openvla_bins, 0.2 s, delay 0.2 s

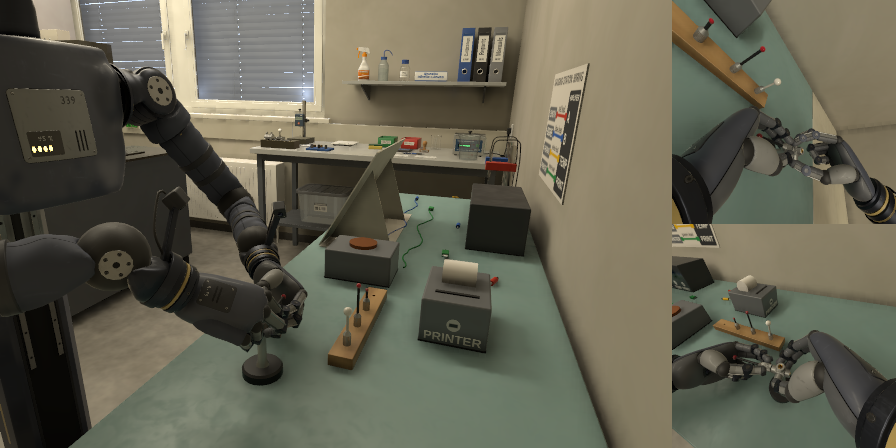R -111 142 590, 11 57 81, 98 8 -19, 19, tips 16 29 124, 23 63 125, 6 63 125, -10 43 56, -22 42 50. L -101 134 626, -21 28 -94, -87 -49 5, 7, tips 15 -37 123, 24 -58 125, 6 -59 125, -9 -41 57, -22 -40 52. Camera 1244, 2 -96 -29

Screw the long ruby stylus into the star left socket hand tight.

128 128 128 128 128 128 11 128 128 128 128 128 128 128 128 128 128 128 128 128 128 128 128 128 129 147 101 211 14 128 128 128 128 128 128 128 129 128 128 128 128 128 128 128
